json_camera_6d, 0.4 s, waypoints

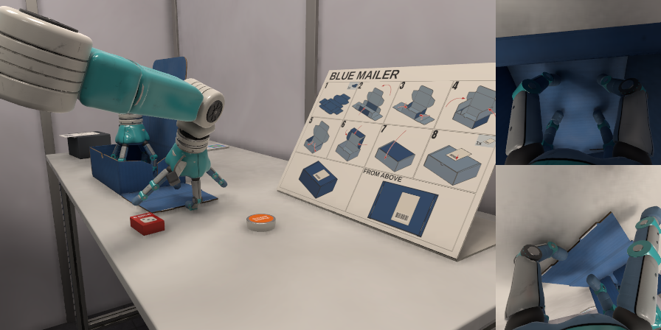R -133 64 794, -23 80 55, -53 -58 62, 42, tips 0 -29 114, 96 0 108, 0 26 111, -96 0 109. L -299 16 1038, 2 98 22, 24 -22 95, 74, tips 0 44 123, 42 0 123, 0 -44 123, -43 0 123. Base. Camera 244, -2 -98 -21
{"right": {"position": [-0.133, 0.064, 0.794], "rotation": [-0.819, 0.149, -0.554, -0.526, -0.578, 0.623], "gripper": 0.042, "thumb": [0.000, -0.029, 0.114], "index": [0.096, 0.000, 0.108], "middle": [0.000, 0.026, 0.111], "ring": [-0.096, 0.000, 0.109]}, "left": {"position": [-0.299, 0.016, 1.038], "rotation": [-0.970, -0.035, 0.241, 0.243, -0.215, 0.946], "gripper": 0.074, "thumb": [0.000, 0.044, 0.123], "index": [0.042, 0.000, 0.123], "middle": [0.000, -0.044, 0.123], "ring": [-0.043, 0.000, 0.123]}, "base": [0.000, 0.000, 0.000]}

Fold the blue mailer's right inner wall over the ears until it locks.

{"right": {"position": [-0.142, 0.054, 0.802], "rotation": [-0.814, 0.146, -0.563, -0.519, -0.619, 0.589], "gripper": 0.025, "thumb": [0.000, -0.017, 0.108], "index": [0.097, 0.000, 0.108], "middle": [0.000, 0.027, 0.111], "ring": [-0.096, 0.000, 0.109]}, "left": {"position": [-0.300, 0.026, 1.040], "rotation": [-0.970, -0.043, 0.239, 0.242, -0.221, 0.945], "gripper": 0.080, "thumb": [0.000, 0.044, 0.123], "index": [0.041, 0.000, 0.123], "middle": [0.000, -0.049, 0.124], "ring": [-0.043, 0.000, 0.124]}, "base": [0.000, 0.000, 0.000]}
